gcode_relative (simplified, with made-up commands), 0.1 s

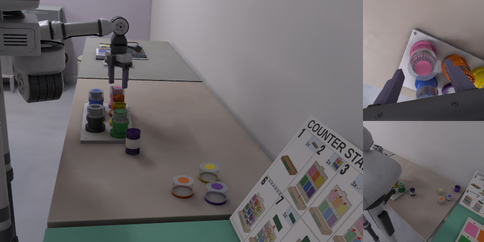R 543 349 115, 0 0 -100, 44 -90 0, 72. Base. Camera 193 -1109 544, 37 86 -36, 93 -37 8

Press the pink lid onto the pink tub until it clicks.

G91 G1 X-0.4 Y0.0 Z-5.4
